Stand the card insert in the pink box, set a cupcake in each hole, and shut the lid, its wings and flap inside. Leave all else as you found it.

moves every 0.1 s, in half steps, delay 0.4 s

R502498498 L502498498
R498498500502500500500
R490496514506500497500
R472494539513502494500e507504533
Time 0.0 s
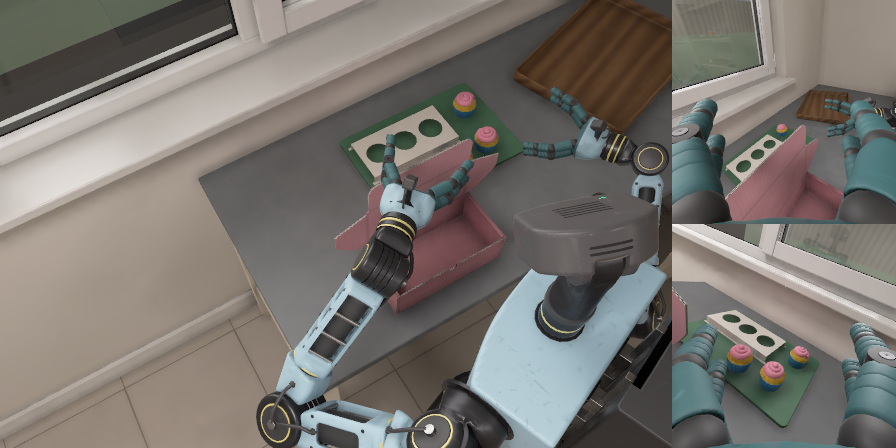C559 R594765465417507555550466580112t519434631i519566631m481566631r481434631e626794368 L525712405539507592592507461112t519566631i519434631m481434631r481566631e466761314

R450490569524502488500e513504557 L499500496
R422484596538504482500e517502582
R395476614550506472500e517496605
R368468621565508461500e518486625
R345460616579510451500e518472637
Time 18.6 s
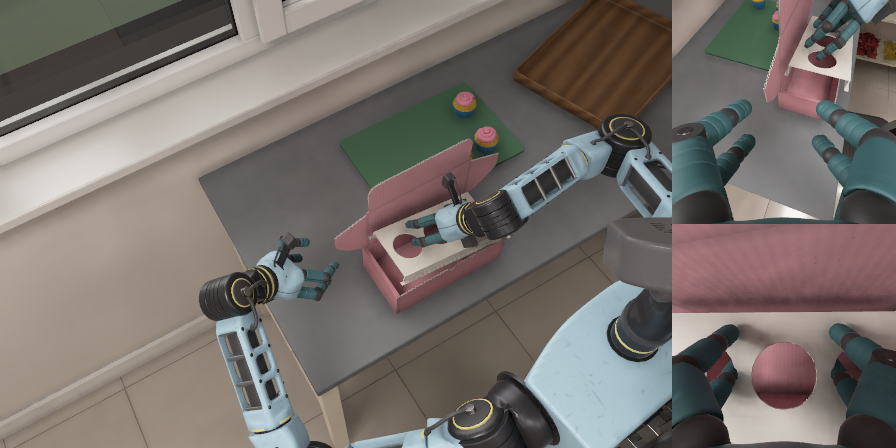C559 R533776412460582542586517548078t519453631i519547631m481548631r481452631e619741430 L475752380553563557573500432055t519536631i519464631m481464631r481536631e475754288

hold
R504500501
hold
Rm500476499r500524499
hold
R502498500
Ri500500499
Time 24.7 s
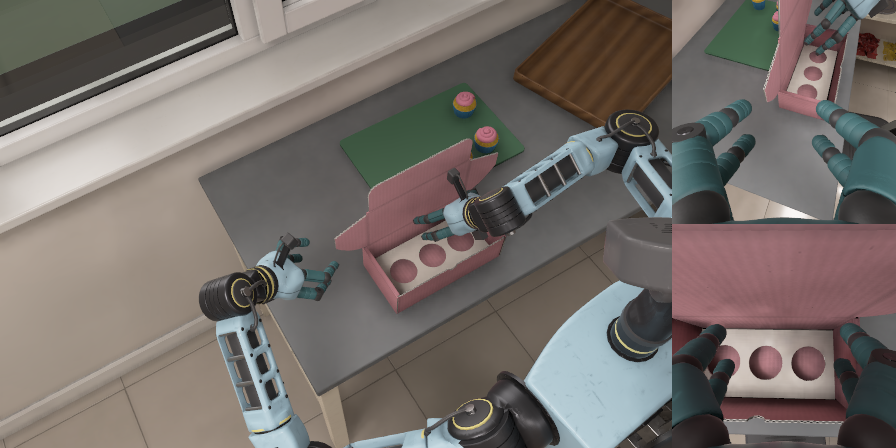C559 R545772421469582548585501552100t519442631i519557632m481557631r481442631e628737432 L475752380553562557573500432055t519536631i519464631m481464631r481536631e475754288

R604462576502494498500
R601470583502494500500
R592482594502494500500
R581494602502494502500
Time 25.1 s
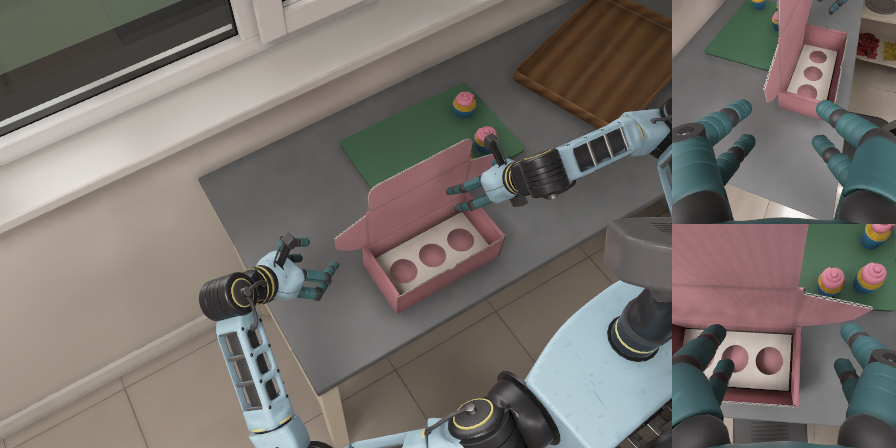C559 R560762430467582547583502555100t519442631i519558632m481558631r481442631e651733431 L475752380553562557573500432055t519536631i519464631m481464631r481536631e475754288

R560508610504496501500
R539520615505496503500
R515534617507498503500
R493544617507500505500
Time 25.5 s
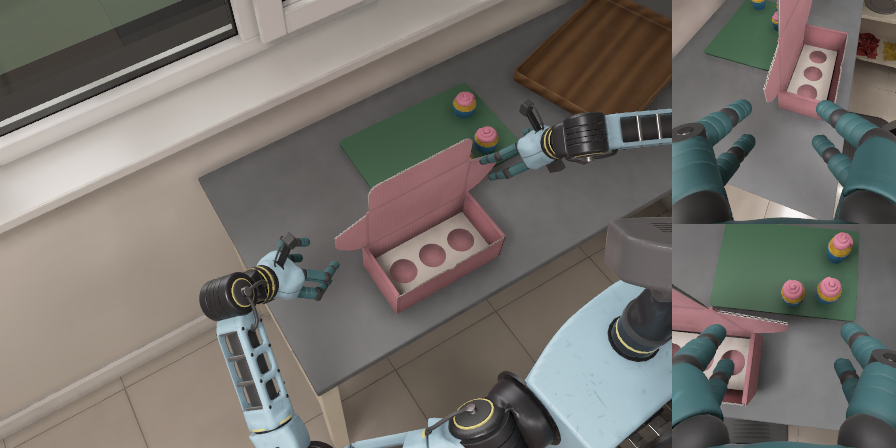C559 R577757445465582546581501559100t519442631i519558631m481558631r481442631e671732423 L475752380553562557573500432055t519536631i519464631m481464631r481536631e475754288

R473552612509500507500e467516522
R459556610511500506500
R450558605511500508500
R446560602513502508500
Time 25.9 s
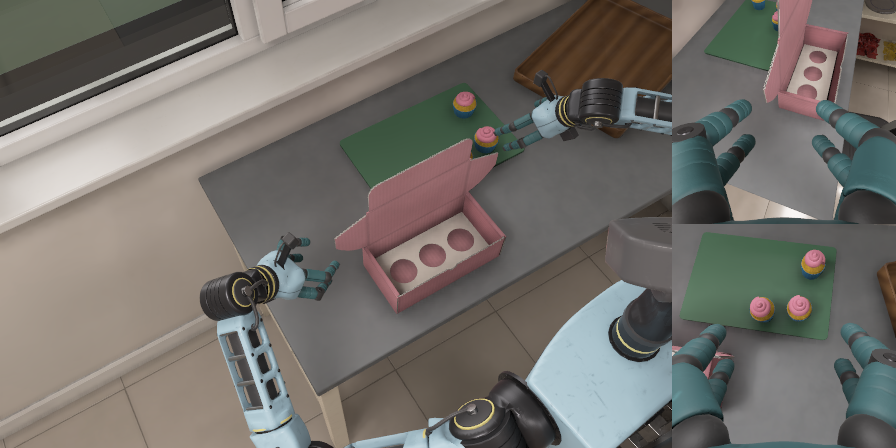C559 R583761465463580547579501561100t519442631i519558631m481558631r481442631e675734421 L475752380553563557573500432055t519536631i519464631m481464631r481536631e475754288

R448560602514500510500
R452560601516500510500
R459562600516498512500
R466560593518496511500
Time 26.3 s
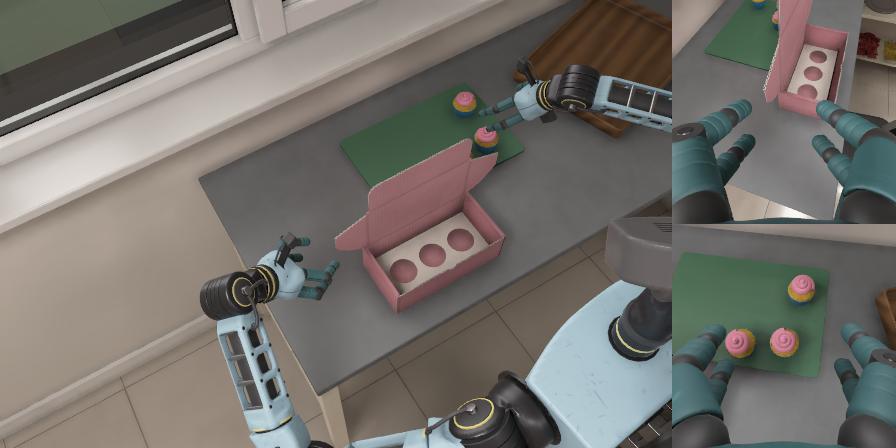C559 R576771485460577550579502561100t519442631i519558631m481558631r481442631e666737426 L475752380553563557573500432055t519536631i519464631m481464631r481536631e475754288

R477552573516496510500
R486538549513496508500
R492522526
hold
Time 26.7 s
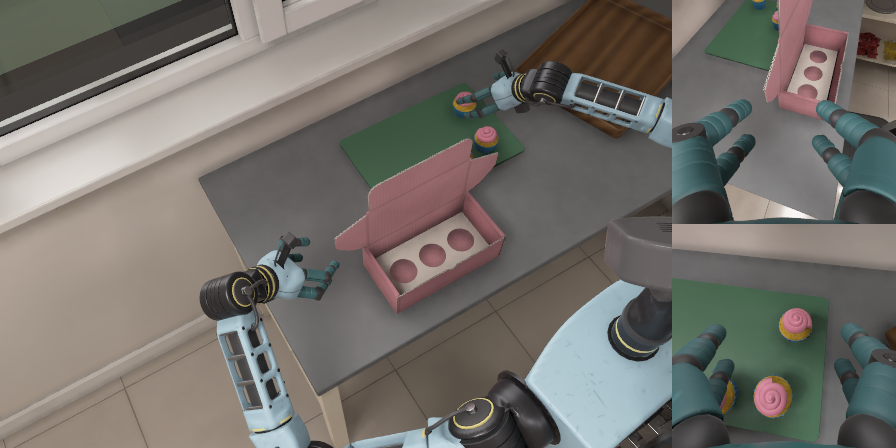C559 R567781503455570555579501562100t519442631i519558631m481558631r481442631e654743430 L475752380553563557573500432055t519536631i519464631m481464631r481536631e475754288

hold
hold
hold
hold
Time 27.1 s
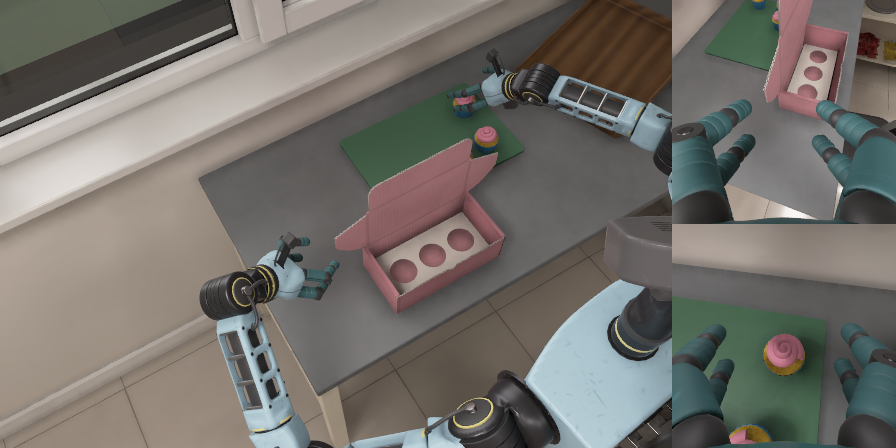C559 R565787512451565559577500564100t519442631i519558631m481558631r481442631e650746430 L475752380553563557573500432055t519536631i519464631m481464631r481536631e475754288

R499500496
R497500494
hold
hold
hold
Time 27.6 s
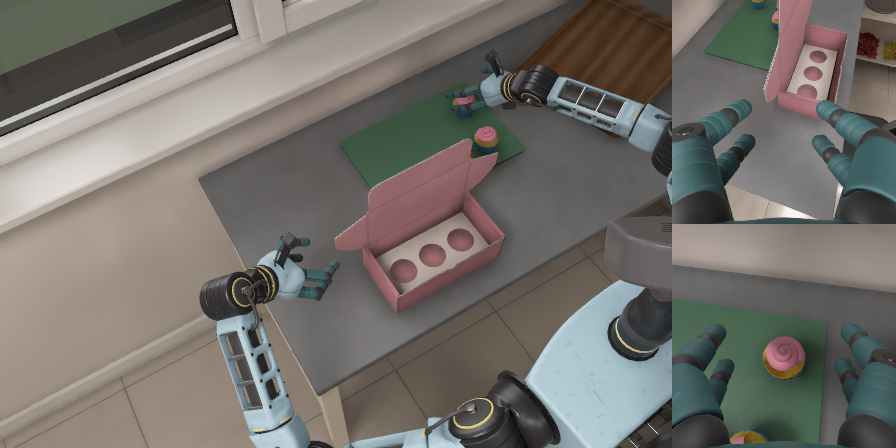C559 R565788512451564559577500563100t519442631i519558631m481558631r481442631e650746430 L475752380553563557573500432055t519536631i519464631m481464631r481536631e475754288

hold
R500506502t500511500i500489500m500488500r500511500
R499516504
R494530511t500510500i500489500r500511500
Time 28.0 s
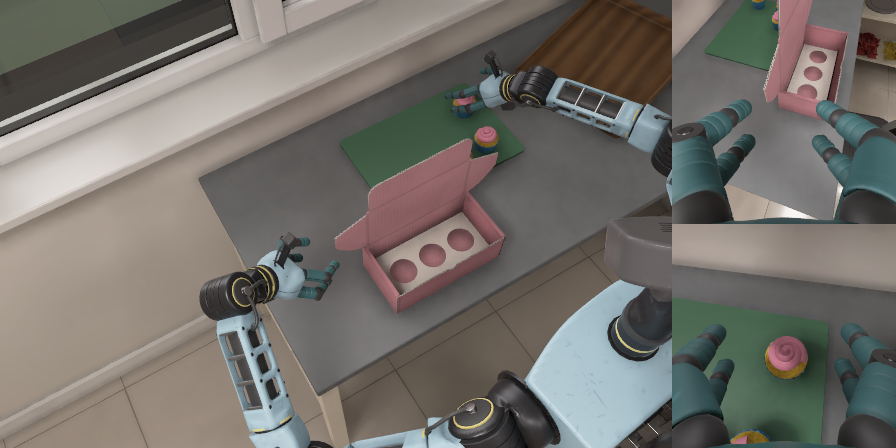C559 R564788512451564559577500564100t519442631i519558631m481558631r481442631e650746430 L475752380553563557573500432055t519536631i519464631m481464631r481536631e475754288

R490542516t500501500i500497500m500496500r500503500
R489544518t500506500i500491500m500490500r500510500
R490540514t500501500i500499500m500497500r500501500
R493528509t500505500i500492500m500491500r500508500
R497518505t500500499i500502500m500503500r500498500
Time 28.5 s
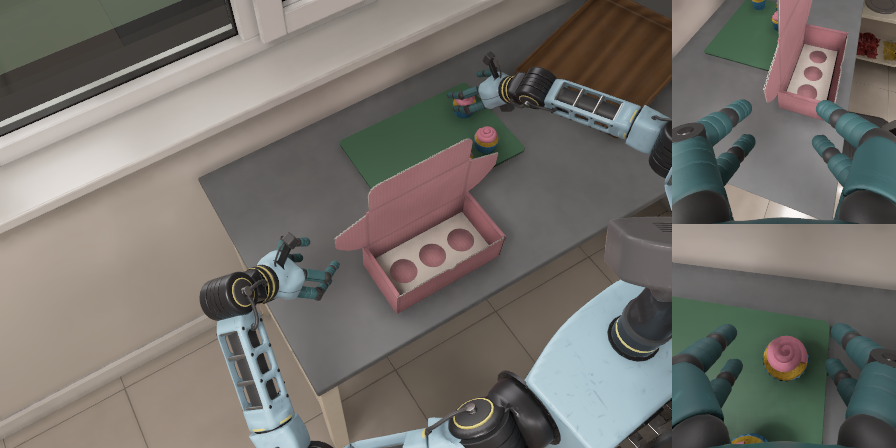C559 R563791513451564559577500564078t519453632i519547632m481547631r481453632e647748430 L475752380553563557573500432055t519536631i519464631m481464631r481536631e475754288

hold
R500502500
Rt500499500i500502499r500498499
hold
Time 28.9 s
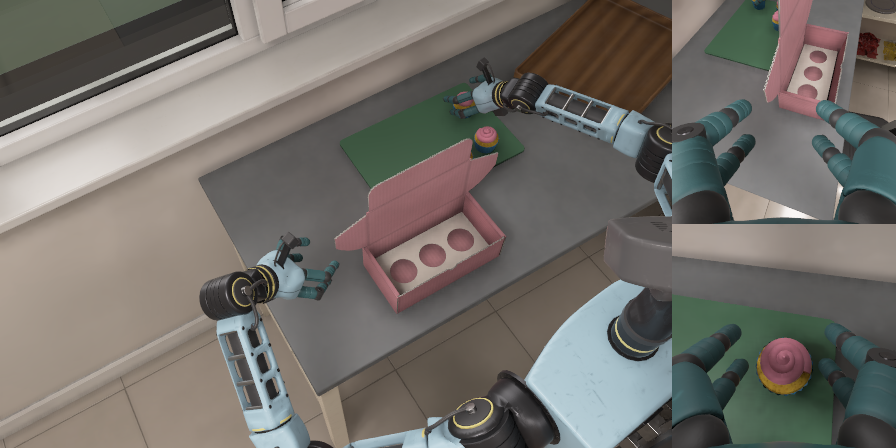C559 R562798516451565559577500564070t519456632i519542632m481540631r481458632e642750430 L475752380553563557573500432055t519536631i519464631m481464631r481536631e475754288

hold
hold
hold
R504496497
hold
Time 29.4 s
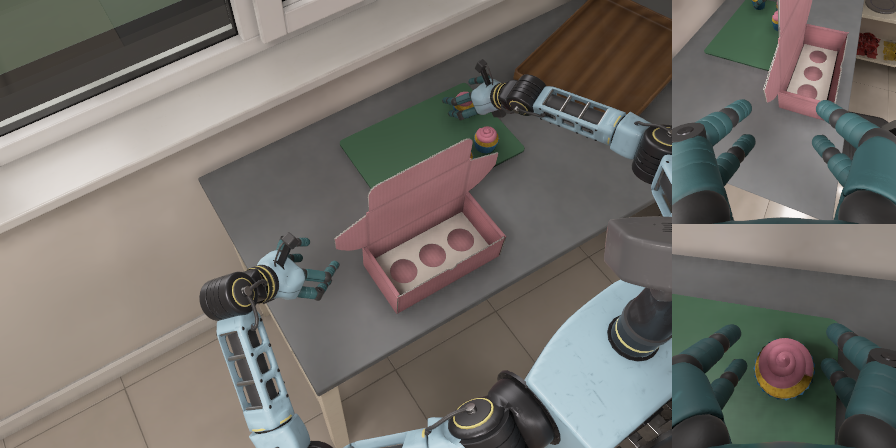C559 R561799516451564559577500564074t519455631i519545631m481545631r481455631e642750430 L475752380553563557573500432055t519536631i519464631m481464631r481536631e475754288

hold
R502498500
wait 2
Rt500507500i500493500m500494500r500507500
Rt500513500i500487500m500488500r500512500
Rt500501500i500498500m500499500r500502500
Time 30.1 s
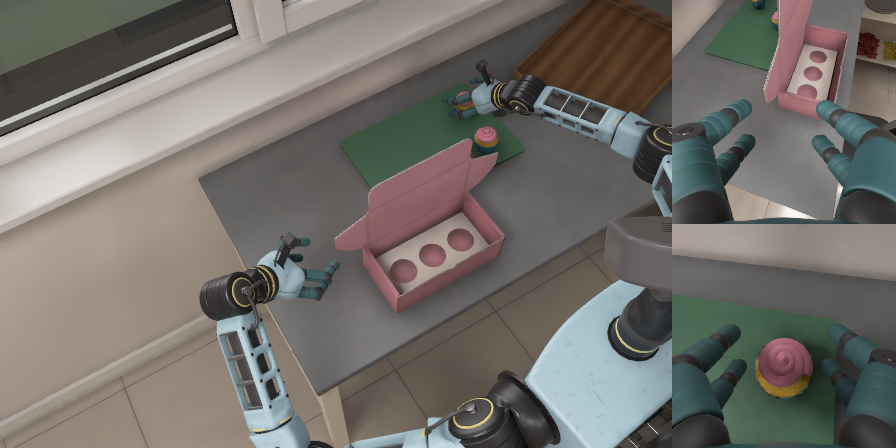C559 R562799516451564559577500564074t519455631i519545631m481545631r481455631e642750430 L475752380553563557573500432055t519536631i519464631m481464631r481536631e475754288

Rt500504500i500492500m500493500r500508500
Rt500504500i500495500r500505500
Rt500505500
Rt500507499i500491499m500490498r500510499
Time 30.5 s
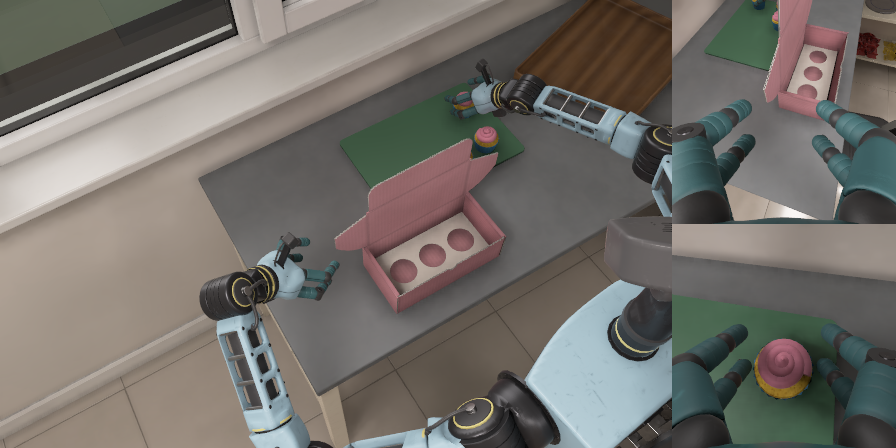C559 R561799516451564559577500563060t519462631i519538631m481538631r481462631e642750430 L475752380553563557573500432055t519536631i519464631m481464631r481536631e475754288

Rt500509498i500486497m500483497r500517497
hold
Rt500497501i500505501m500497500r500503500
hold
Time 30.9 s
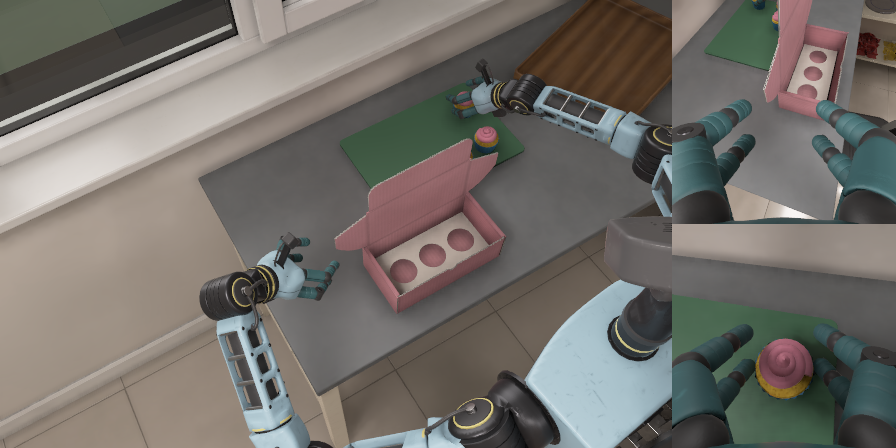C559 R561799516451564559577500563045t519469631i519530631m481535631r481465631e642750430 L475752380553563557573500432055t519536631i519464631m481464631r481536631e475754288

Rm500497500
Rr500503500
Rm500496500r500504500
hold
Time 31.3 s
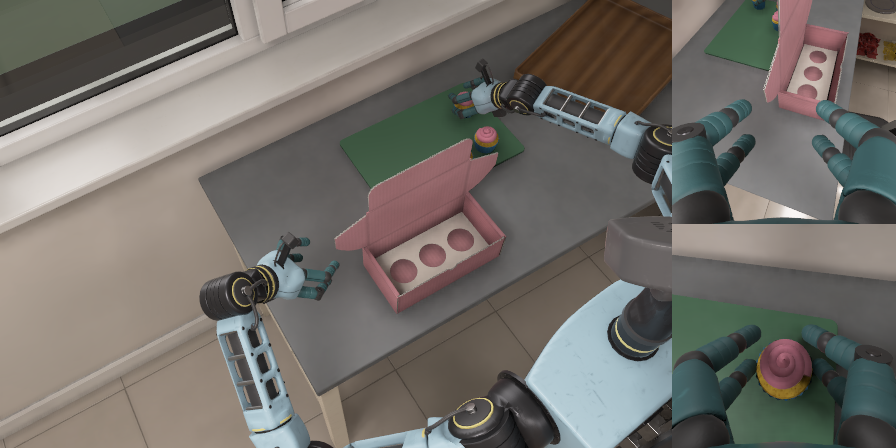C559 R561799516451564559577500564043t519469631i519528630m481535631r481465631e642750430 L475752380553563557573500432055t519536631i519464631m481464631r481536631e475754288

R501490496500498500500m500495500r500505500
R505480493500494500500
R516460485500486500500
R528444471500478500500m500494500
R546434448500468500500m500494499r500505499
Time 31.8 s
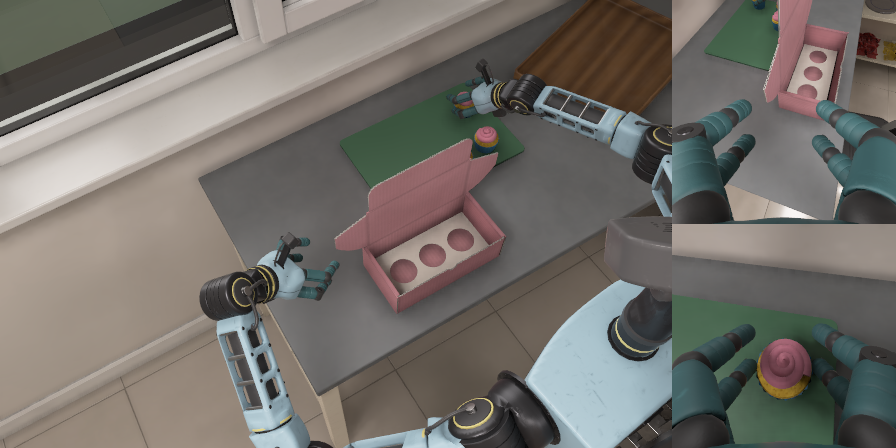C559 R561798516451564559577500564048t519468631i519532631m481534631r481466631e642750430 L475752380553563557573500432055t519536631i519464631m481464631r481536631e475754288

R561434427500464500500r500506499
R570442408500462500500
R572452395500464500500
R567462386498466500500m500494499
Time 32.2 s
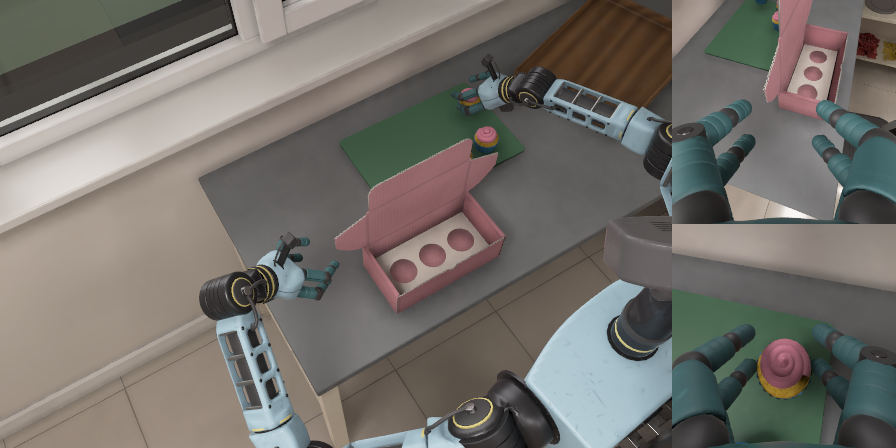C559 R565790512445564553570500572049t519467631i519532631m481534632r481466631e651747430 L475752380553563557573500432055t519536631i519464631m481464631r481536631e475754288

R562468381498468500500r500506499
R553474374498468500500
R542478370498468500500r500507499
R529482366498468500500
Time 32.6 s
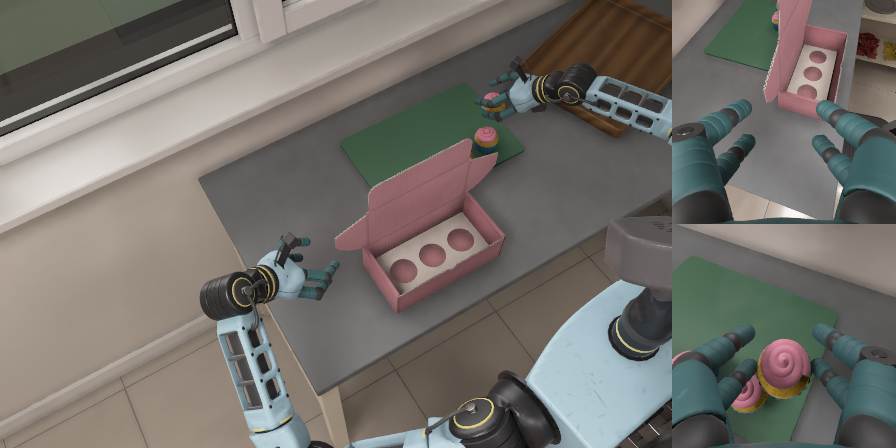C559 R577782495435564542554499584049t519467631i519532631m481533631r481466631e671742423 L475752380553563557573500432055t519536631i519464631m481464631r481536631e475754288

R514484364498468500500
R498488365498466498500
R484490365498466498500m500494499
R466492368498464498500
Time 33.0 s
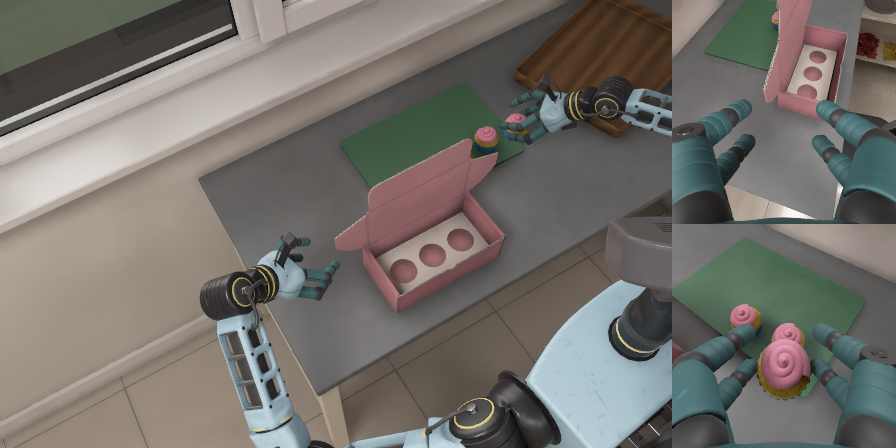C559 R585777474429564530538499592049t519467631i519532631m481533631r481467631e686734412 L475752380553563557573500432055t519536631i519464631m481464631r481536631e475754288

R453494372498464500500
R438496378498464500500
R425498387498464500500
R412500395498464500500r500507500
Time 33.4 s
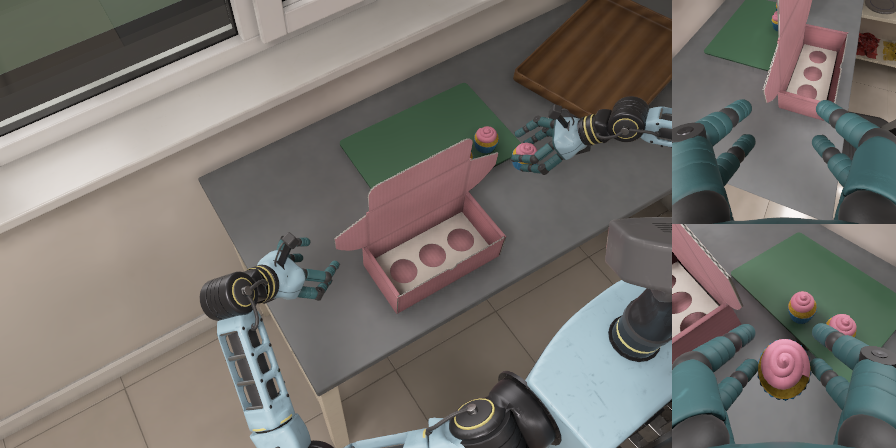C559 R583775451425564516520499598049t519467631i519532631m481533631r481467631e691730405 L475752380553563557573500432055t519536631i519464631m481464631r481536631e475754288

R405500402498464500500e430544568
R398502409498466500500
R391500416500466500500
R386502423500468500500m500494500
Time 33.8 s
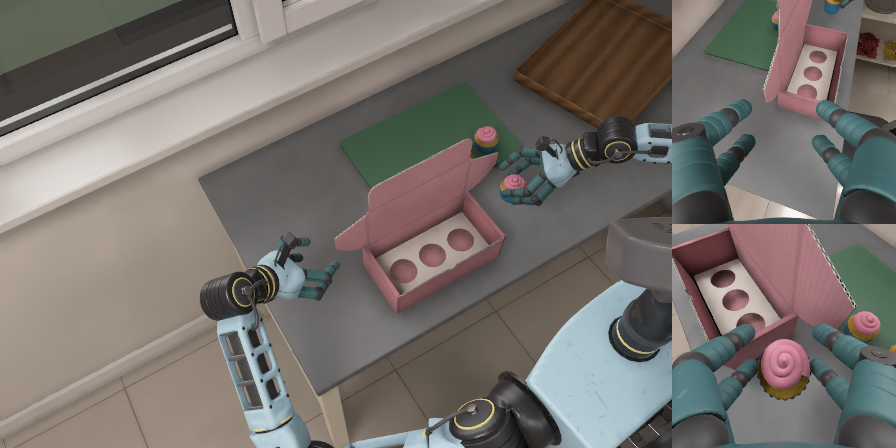C559 R571775431424565500499499600049t519467631i519532631m481533631r481467631e687734411 L475752380553563557573500432055t519536631i519464631m481464631r481536631e475754288

R383502428500468500500r500506499
R380504434500468502500
R379504439500468502500e356532535
R380504446500470502500e358522523
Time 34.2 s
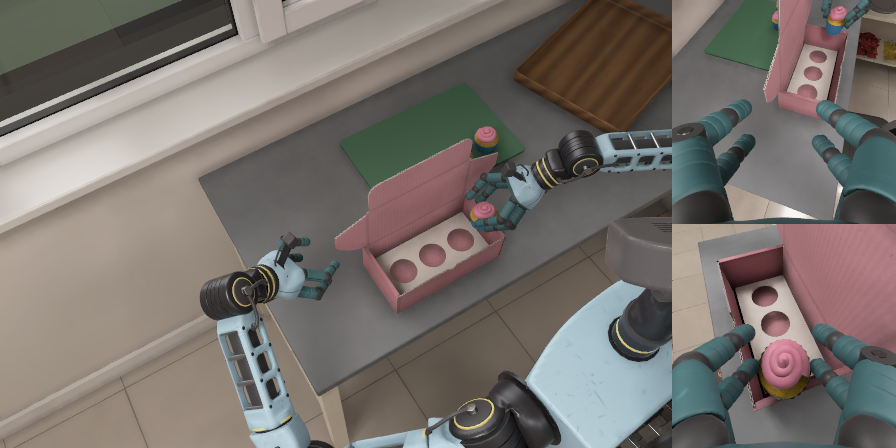C559 R552776415426565484479500598049t519467631i519532631m481533631r481468632e670742423 L475752380553563557573500432055t519536631i519464631m481464631r481536631e475754288

R387502451500474502500m500494499
R409502462500478502500
R435500472500486502500r500505498
R465498485500492502500
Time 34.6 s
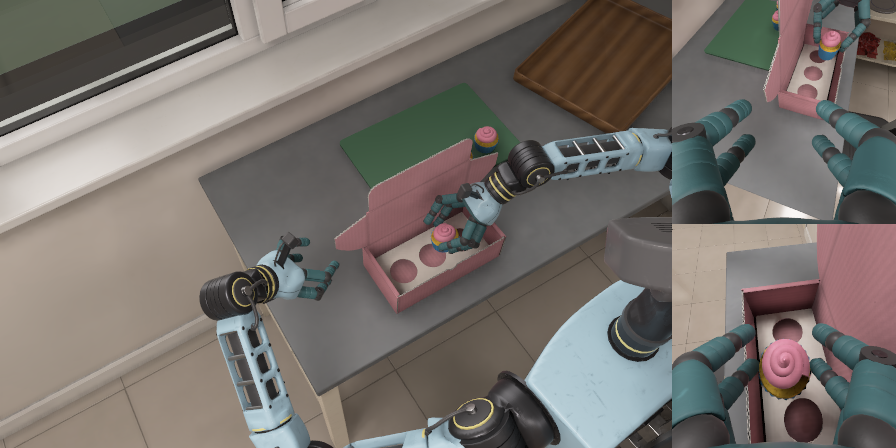C559 R531777404430565470460500592049t519467631i519532631m481533631r481468632e646748430 L475752380553563557573500432055t519536631i519464631m481464631r481536631e475754288

hold
hold
Rm500495499
hold
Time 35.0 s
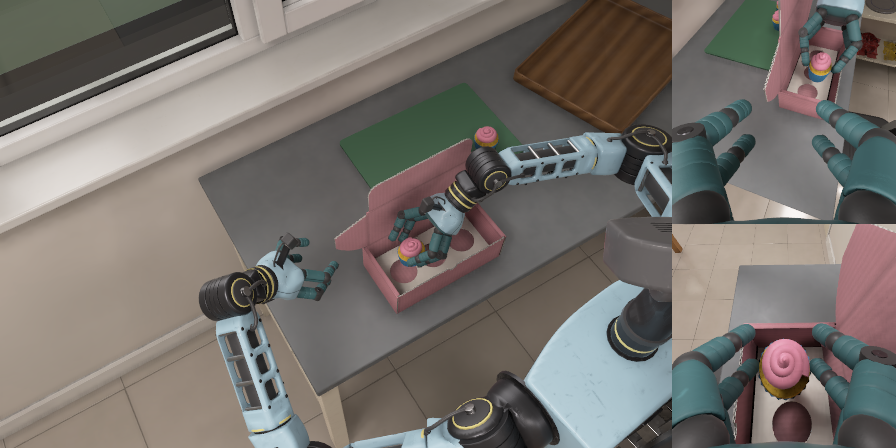C559 R518777399434565462451500587049t519467631i519532631m481532631r481468631e630750430 L475752380553563557573500432055t519536631i519464631m481464631r481536631e475754288

Rr500505500
hold
R504500501m500495499
Rr500505500
R504500501
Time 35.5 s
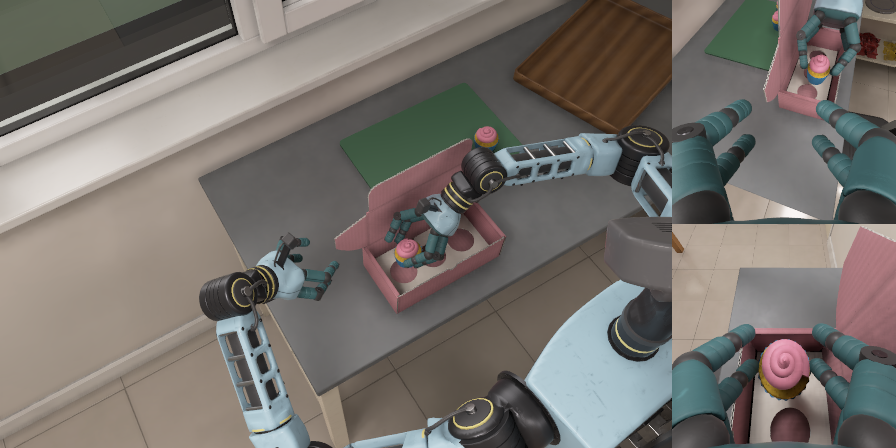C559 R518777399433564462450500587049t519467631i519532631m481532631r481468630e630750430 L475752380553563557573500432055t519536631i519464631m481464631r481536631e475754288

hold
hold
R500508502m500496499
R499520504
